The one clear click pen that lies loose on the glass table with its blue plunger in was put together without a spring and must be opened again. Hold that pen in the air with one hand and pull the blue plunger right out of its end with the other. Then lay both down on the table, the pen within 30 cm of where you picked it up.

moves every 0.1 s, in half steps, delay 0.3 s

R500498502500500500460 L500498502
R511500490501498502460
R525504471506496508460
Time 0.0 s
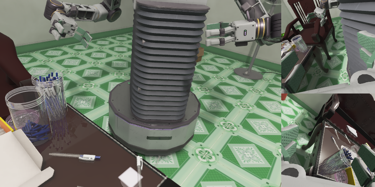C531 R442558439559529425436460435112e458549570 L561541427408525531532502595112e656550498

R543510448511494513500
R558516429514492518500
R562518418518492521500
R563522414520490521460
R557522415520490521460
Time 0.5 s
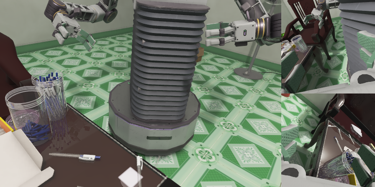C531 R450560429559539430442460429110e448551564 L561541427408525531532502595112e656550498

R553524416519490523460
R545522420517490523479
R536522426516492520500
R530520431516492518500
R528520435514492518500e463494387
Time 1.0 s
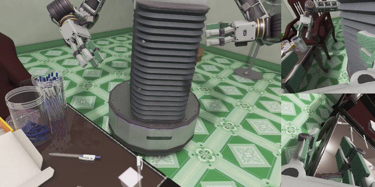C531 R465567407556561444458463417037e425556536 L561541427408526531532502595112e656550498

R521520437514492518500e468488390
R516522440515492516500e481488395
R514522440515492516500
R512524439514492518500e521502400
R510524439514492518500e547514404
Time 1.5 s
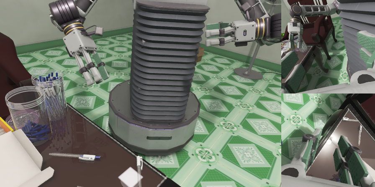C531 R471574389549577458470470410037e416555507 L561541427408526531532502595112e656550498

R507526436516492518500e566520404
R502530431518490521500e579514399
R499534426518490521500e582504396
R496536429518490521500e564484400
R491536434518490521500
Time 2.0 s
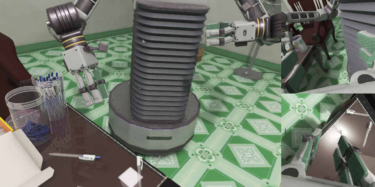C531 R473582371537589474481480404037e429557481 L561541427408526531532502595112e656550498

R484532437516490520500
R481530442514492520500e523448417
R477530447512494517500e524446423
R478524456511494515500
R483518465508494510500
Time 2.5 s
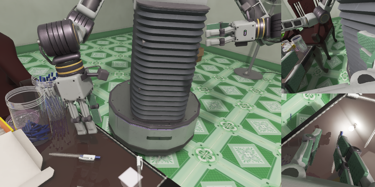C531 R470593352520598494494495400037e441548456 L561541427408526531532502595112e656550498

R490510481503496507500
hold
hold
hold
hold
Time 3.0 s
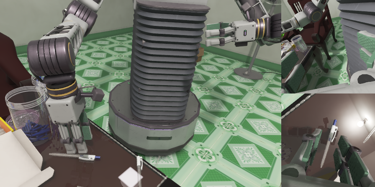C531 R466597345514599500498500400037e446540446 L561541427408525531532502595112e656549498

hold
R500496502
R500494502
hold
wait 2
R482514500501500506500
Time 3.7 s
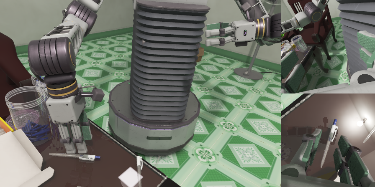C531 R466597346514599499497500400037e445540446 L561541427408525531532502595112e656549498

R464530498501500513500
R460544497501500513500
R470544495500500508500
R484528498
R498506501500500502500
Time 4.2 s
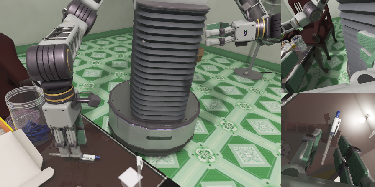C531 R460604345507600500497501400037e446539445 L561541427408525531532502595112e656549498

hold
R500498502500500502463
hold
hold
hold
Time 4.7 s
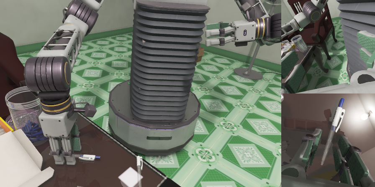C531 R459607344505600500497500400031e447539444 L561541427408525531532502595112e656549498

hold
hold
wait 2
R501486502 L495498495493496494460
R501474504499500498500 L485502484489492487460
R503460505493502496500 L466508459484490482460
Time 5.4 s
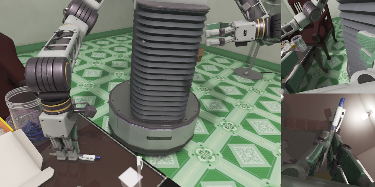C531 R459607344505600500497500400008e447539444 L561541427408525531532502595112e656549498

R504454507487502495500 L448514432480488479460
R506454510483502492500 L439518418480488481461
R509458512482502490500 L438518416483490484500
R509460512479504491500 L436520413485490484500
R511460513479504491500 L436520413485490484500
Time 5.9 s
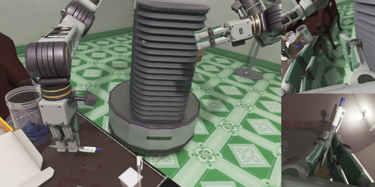C531 R460598346508599492496492400008e441543450 L551544414411542518525511596046e651549487

R511462515479502491500e472518539 L436520413485490486500
R513464515479502491500 L436518415487490487500
R510466517481502492500 L433520417487490487500
R511466515481502492500 L433520417487492487500
R509468512479502491500 L433520419487492487500
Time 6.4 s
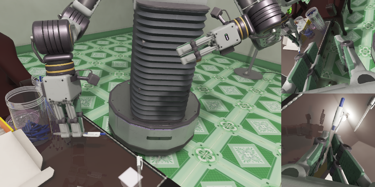C531 R463588349516595473492474404008e433549462 L534550391417555506520519596037e636547468

R509470512479504491500 L433520419487490487500
R509472512479504491500 L430522422485490486500
R508472510479502491500 L429522424485490486500
R505474505479502491500 L427522427485490486500
R503476503479502491500 L424522431485490486500
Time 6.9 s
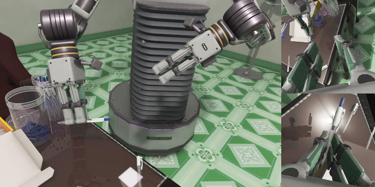C531 R465581352522587456487458410008e429554473 L515557369424564494516528595037e617541452

R501480502483502492500 L428520446490492489500
R498484500485502494500 L437518463
R499488498489502495500 L450514478496498499500
R500490500491502496500 L463510489
R502492500 L481502495
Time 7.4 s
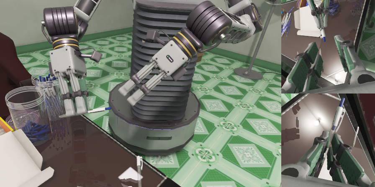C531 R465576353527577442482445419008e428557481 L496563353431570484514534593037e596531443

hold
hold
L501498502
L499498504500500500487
R500496502 L488498506
L476500507
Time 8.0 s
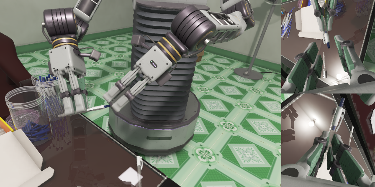C531 R465575352528574439480442421008e429558483 L491565351431570483513536592037e590529443

L471502508
L476502507
L485500505
L491498502
hold
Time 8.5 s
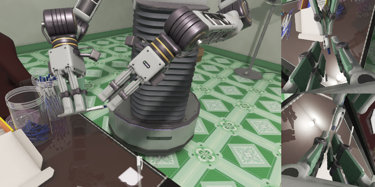C531 R465575352528574439480442421008e428558483 L485566353431570483513535593024e586529443

hold
hold
L501496502500502500476
hold
L501496502500500500500
hold
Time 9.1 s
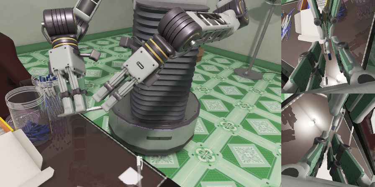C531 R465575352528574439480442421008e428558483 L484566353431570483514535593024e584528443

L501496502
hold
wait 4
L503492505e503494497
hold
hold
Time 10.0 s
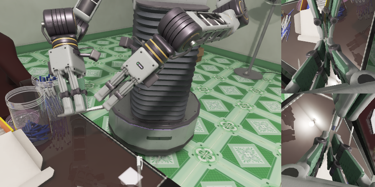C531 R465575352528574439480442421008e428558483 L483566353431571484514535593005e584528443

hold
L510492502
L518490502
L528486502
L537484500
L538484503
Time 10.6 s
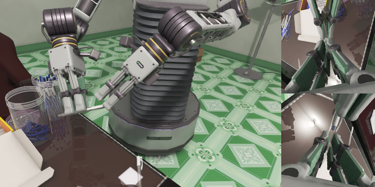C531 R466574353529573439480442421008e428558483 L484566353431570483514535593005e586528442

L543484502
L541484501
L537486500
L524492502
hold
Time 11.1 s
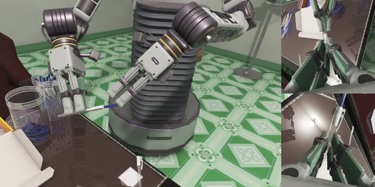C531 R465575352528574439480442421008e428558483 L494562353431570483514536592005e595530443

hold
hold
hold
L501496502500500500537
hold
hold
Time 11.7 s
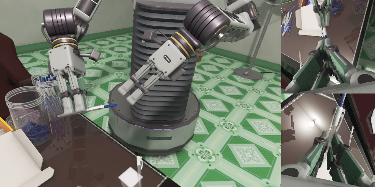C531 R465575352528574439480442421008e428558483 L497561353431571483514535593000e597531443

hold
hold
hold
hold
hold
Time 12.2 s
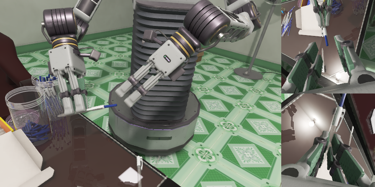C531 R465575352528574439480442421008e428558483 L497561353431571483514535593037e597531443

L481504502500500500488
L461510501
L452510503500500502500
L460508503
L475504502
L485500503
hold
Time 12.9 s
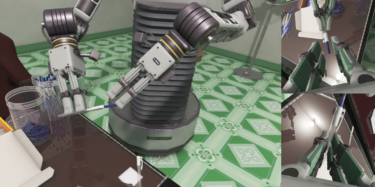C531 R465575352528574439480442421008e428558483 L490564352431570484514535593025e589529443

hold
L501496502498500500475
hold
hold
hold
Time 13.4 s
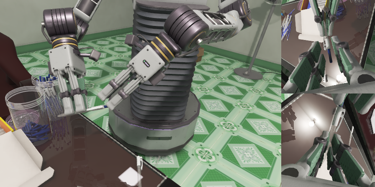C531 R465575352528574439480442421008e428558483 L487565353431570483514536592025e587529443

hold
hold
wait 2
L512494501
L522490501
L533486501
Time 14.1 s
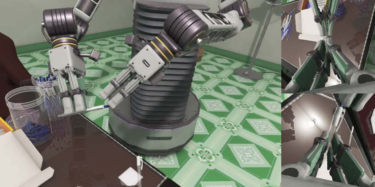C531 R465575352528574439480442421008e428558483 L487565353431570483514536592005e587529443

L536486502
L537484500
L534486502502500500500
L522490501
hold
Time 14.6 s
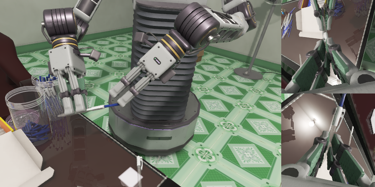C531 R465575352528574439480442421008e428558483 L494562352431570483513536592005e594531443

hold
hold
R502502499506506501500 L498506501501492502500
R505510495514510501500 L496518501505484505500
R506518491520516501500 L492532498508476510500
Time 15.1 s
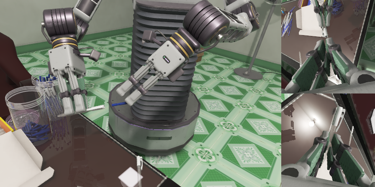C531 R465575352528574439480442421008e428558483 L497562352431570483514535593005e595531443

R503520488524520502500 L490540498510472511500e494522515
R501522488528524502500 L486542497510470511500
R498522489528524502500 L486540497509468512500
R496524489528522502500 L486540497509468512500
R494524490528522502500 L486540497510468511500
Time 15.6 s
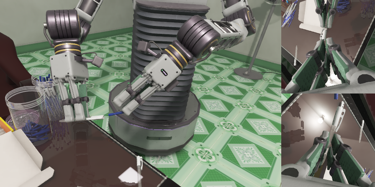C531 R466580350519585450468457416008e434557474 L494571351430567474491528596005e595537447

R490524491528524502500 L486540497512468511500
R490528491528524502500 L486540497512468511500
R489530493526522502500 L486542497510468511500
R491530494526522502500 L488542497510468511500
R489534495528522502500 L488544499509468512500e472510514
